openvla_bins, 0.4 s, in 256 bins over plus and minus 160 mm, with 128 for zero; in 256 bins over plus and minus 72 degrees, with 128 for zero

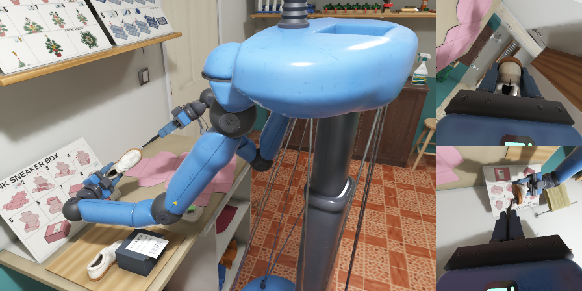R -212 -48 1156, -81 56 15, 3 31 -95, 9. L -398 98 1162, 27 -48 83, -54 -79 -28, 45. Base. Camera 807, -3 -89 -46

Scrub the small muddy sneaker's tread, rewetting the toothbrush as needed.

128 129 125 129 129 128 0 128 128 128 128 128 128 96 128 128 128
